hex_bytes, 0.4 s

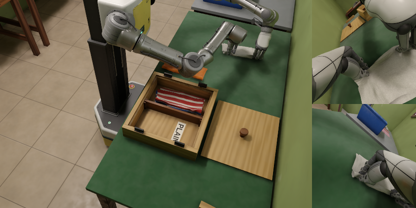R 462 1044 1275, 1 100 2, 31 -2 95, 0, tips 16 39 136, 25 54 135, 7 54 136, -11 51 132. L 609 1043 1231, 1 100 1, 31 -2 95, 0, tips 17 -42 135, 25 -55 136, 7 -56 136, -11 -51 132. Base. Camera 1064, 1 77 63, 100 -1 0

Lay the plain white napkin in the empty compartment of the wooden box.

7F281B73981F7FB7E2FFF8008008008008008008008008008008008007EC81173D81E7FD801FFF80280180C800800800800800800800800800800800800
